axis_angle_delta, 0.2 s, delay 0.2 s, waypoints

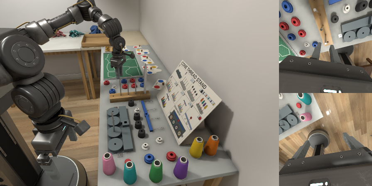R 475 -280 267, 0 0 -100, 0 -100 0, 110. L 535 335 184, 0 0 -100, -30 -95 0, 28. Base. Camera 694 -550 675, -3 82 -57, 100 4 1

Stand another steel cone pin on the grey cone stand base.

right position: 0.0 0.0 0.0
left position: 0.0 0.0 -5.0; rotation: 0.48 -0.47 -0.74 0.3
base: 0.0 0.0 0.0
